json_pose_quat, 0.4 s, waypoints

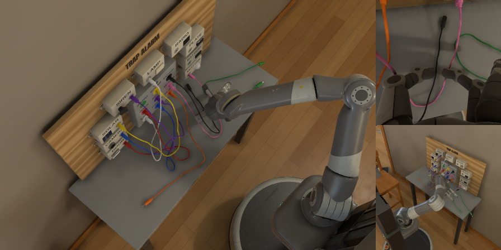R 631 16 42, 42 -9 -90, -9 -99 5, 14, tips 0 -20 157, 30 125 157, 0 18 160, -30 125 157. Base. Camera 234 574 1490, 26 -28 -92, -70 -71 3
{"arm": {"position": [0.631, 0.016, 0.042], "rotation": [0.035, 0.974, -0.040, 0.219], "gripper": 0.014, "thumb": [0.000, -0.020, 0.157], "index": [0.030, 0.125, 0.157], "middle": [0.000, 0.018, 0.160], "ring": [-0.030, 0.125, 0.157]}, "base": [0.000, 0.000, 0.000]}

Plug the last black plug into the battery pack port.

{"arm": {"position": [0.646, 0.016, 0.013], "rotation": [0.035, 0.976, -0.039, 0.213], "gripper": 0.015, "thumb": [0.000, -0.019, 0.157], "ring": [-0.030, 0.125, 0.156]}}
